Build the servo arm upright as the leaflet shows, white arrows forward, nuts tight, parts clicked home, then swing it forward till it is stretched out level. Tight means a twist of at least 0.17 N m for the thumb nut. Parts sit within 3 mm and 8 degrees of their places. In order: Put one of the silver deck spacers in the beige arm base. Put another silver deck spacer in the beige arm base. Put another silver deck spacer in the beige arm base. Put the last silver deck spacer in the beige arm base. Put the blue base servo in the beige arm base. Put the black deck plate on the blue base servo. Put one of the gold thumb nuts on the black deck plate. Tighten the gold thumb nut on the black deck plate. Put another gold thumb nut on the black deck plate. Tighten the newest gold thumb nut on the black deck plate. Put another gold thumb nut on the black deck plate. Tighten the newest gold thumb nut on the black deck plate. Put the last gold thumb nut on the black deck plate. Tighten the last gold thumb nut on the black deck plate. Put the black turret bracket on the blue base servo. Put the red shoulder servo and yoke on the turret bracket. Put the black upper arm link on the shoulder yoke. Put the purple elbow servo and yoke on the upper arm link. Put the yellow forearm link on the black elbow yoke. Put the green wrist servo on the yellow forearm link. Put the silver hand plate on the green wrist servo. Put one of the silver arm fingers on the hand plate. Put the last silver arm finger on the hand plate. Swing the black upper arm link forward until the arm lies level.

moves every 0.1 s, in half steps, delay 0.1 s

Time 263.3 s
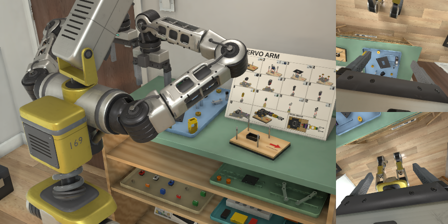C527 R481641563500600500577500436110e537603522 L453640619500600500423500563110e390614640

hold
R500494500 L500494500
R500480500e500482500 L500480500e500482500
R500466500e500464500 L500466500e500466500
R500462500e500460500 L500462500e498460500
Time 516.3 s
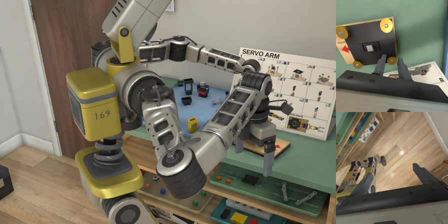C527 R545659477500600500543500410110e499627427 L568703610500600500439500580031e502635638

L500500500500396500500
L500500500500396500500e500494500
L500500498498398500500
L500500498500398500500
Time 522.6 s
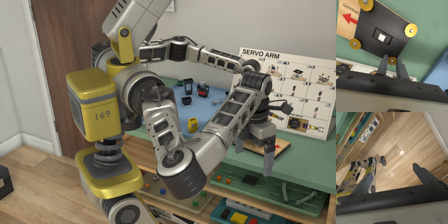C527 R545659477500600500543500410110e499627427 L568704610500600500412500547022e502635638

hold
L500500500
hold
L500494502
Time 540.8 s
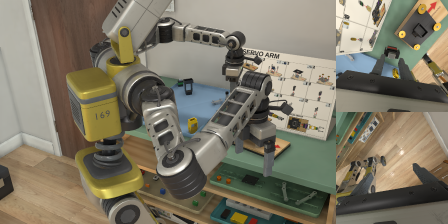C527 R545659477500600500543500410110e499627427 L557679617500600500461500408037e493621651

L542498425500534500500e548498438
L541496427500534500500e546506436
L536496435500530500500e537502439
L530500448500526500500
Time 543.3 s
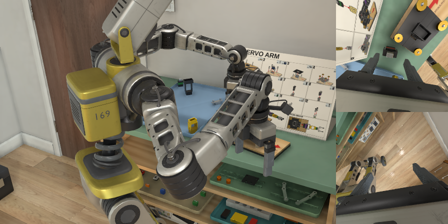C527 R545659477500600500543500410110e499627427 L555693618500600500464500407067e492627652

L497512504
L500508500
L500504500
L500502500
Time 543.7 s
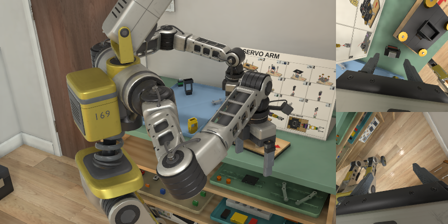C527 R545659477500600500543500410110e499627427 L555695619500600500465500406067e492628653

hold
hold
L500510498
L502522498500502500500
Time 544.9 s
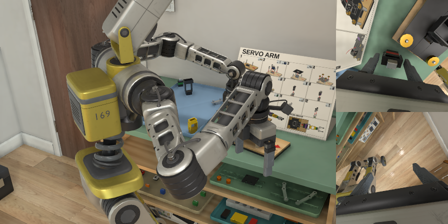C527 R545659477500600500543500410110e499627427 L555708619500600500464500407067e493635651

hold
L500500500500500500470
hold
hold
hold
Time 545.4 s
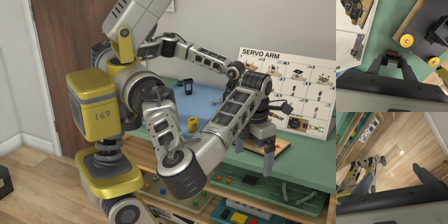C527 R545659477500600500543500410110e499627427 L555708619500600500464500407050e493635651

L500498500
L500488502
L500472502
L500446500
L502424498
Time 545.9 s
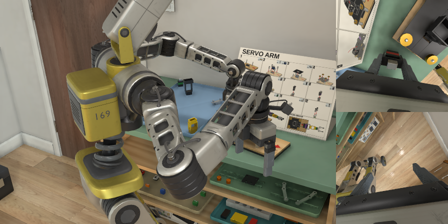C527 R545659477500600500543500410110e499627427 L555703619500600500464500407050e492632652

L505414493500502500500
L509420483500508500500
L519444464500516500500
L530466448500524500500
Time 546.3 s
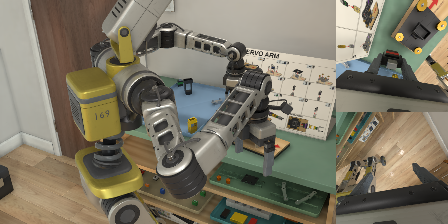C527 R545659477500600500543500410110e499627427 L557686616500600500460500408050e494624650

L538476435500530500500
L541480429500532500500
L536482437500528500500
L530484448500522498500
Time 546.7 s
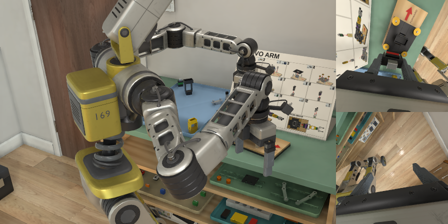C527 R545659477500600500543500410110e499627427 L565681602500600500440500420050e504623637

L521494465500516498500
L511502479500510500500
L505508491500506500500
L503510496
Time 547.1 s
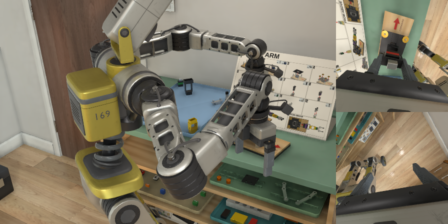C527 R545659477500600500543500410110e499627427 L569680595500600500432500427050e506623631

L500508498
L500504500
L500502500
hold
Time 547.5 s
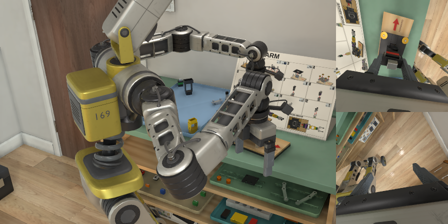C527 R545659477500600500543500410110e499627427 L569681595500600500432500427050e507623631

hold
L500510500
L500518500
L500520500
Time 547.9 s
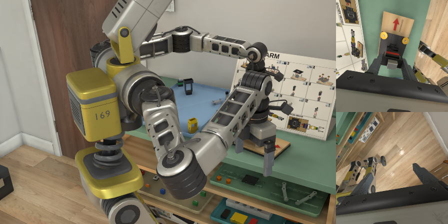C527 R545659477500600500543500410110e499627427 L569684595500600500432500427050e507625631

L500518500
L500518500
L500516500
L500516500
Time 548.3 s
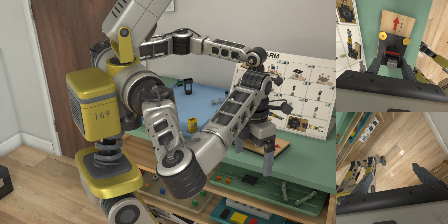C527 R545659477500600500543500410110e499627427 L569687595500600500432500427050e507626631

L500522500
L500526500
L500514500
hold
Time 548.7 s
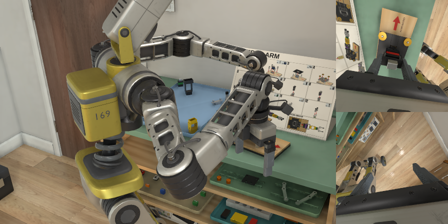C527 R545659477500600500543500410110e499627427 L569690595500600500432500427050e507628630

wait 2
L502506500
L502504500
L500500500
L500496500
hold
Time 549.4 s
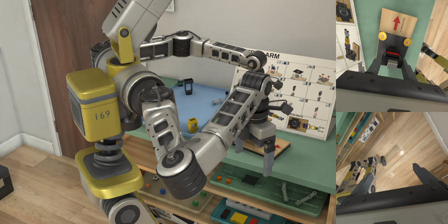C527 R545659477500600500543500410110e499627427 L569690595500600500432500427050e507628631

hold
L502498498
L502500498500500500515
L500500500500500500514
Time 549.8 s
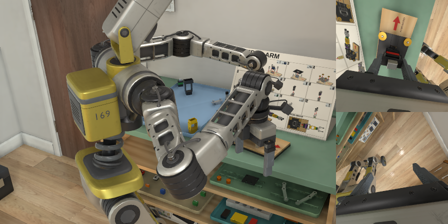C527 R545658477500600500543500410110e499627427 L569690595500600500432500427055e507628630

L500500500
hold
L500498500
L500488500
L500472502
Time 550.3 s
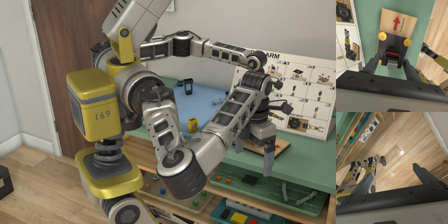C527 R545659477500600500543500410110e499627427 L569689595500600500432500427064e507627630

L497448506
L494434511500502500500
L483448532500506500500
L473474559500508500500
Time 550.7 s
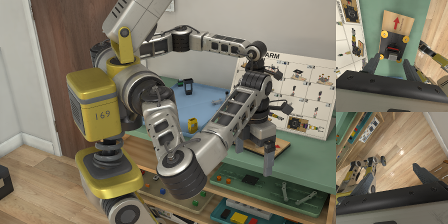C527 R545659477500600500543500410110e499627427 L568678597500600500431500428064e505621635

L464496578500510500500
L458508589500514502496
L456514592500514502500
L456516592500514500500
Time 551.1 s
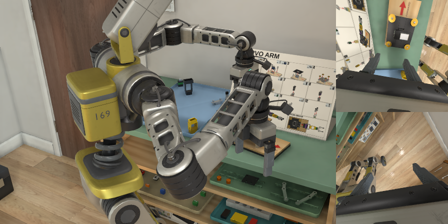C527 R545659477500600500543500410110e499627427 L560677615500600500424500434060e494621650

L456514592500514500500e443500558
L454514592500514502500
L456512592500514500500
L456514592500514500500
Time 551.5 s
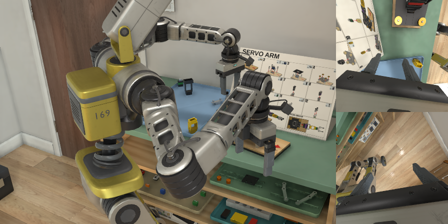C527 R545659477500600500543500410110e499627427 L549680635500600500418500443060e480622662

L456512592500514500500
L456514592500514502500
L456514592502512502500
L456514592502512500500
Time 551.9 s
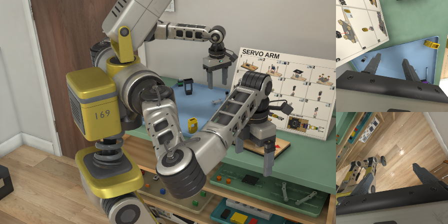C527 R545659477500600500543500410110e499627427 L539683656500600500412500452060e467624669

L456512592500514500500
L456512592500514500500
L456512592500514500500
L456514592500514500500
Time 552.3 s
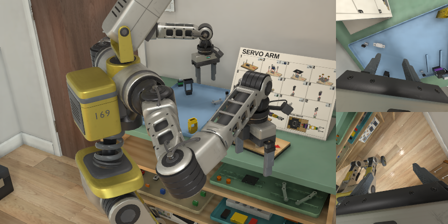C527 R545659477500600500543500410110e499627427 L531686674500600500408500460060e459625672

L456514592500514500500
L458512593502514500500
L459512587502512500500e485498504
L462512577500512500500
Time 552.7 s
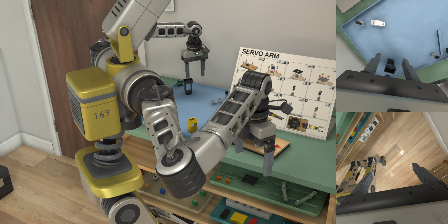C527 R545659477500600500543500410110e499627427 L519689697500600500404500472060e451627674

L473512557500510500500
L485514534
L494514515502502500500
L497512506
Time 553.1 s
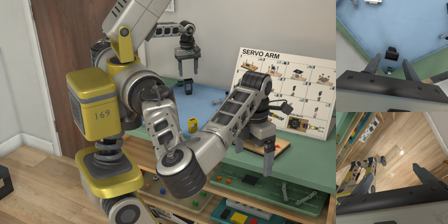C527 R545659477500600500543500410110e499627427 L514692708500600500403500477060e451628674

L500508502
L500504500
hold
hold
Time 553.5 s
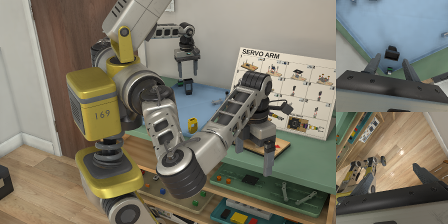C527 R545659477500600500543500410110e499627427 L514694708500600500403500478060e451628674

hold
L502514500
L502530500
L500538500498502500500
L500538500
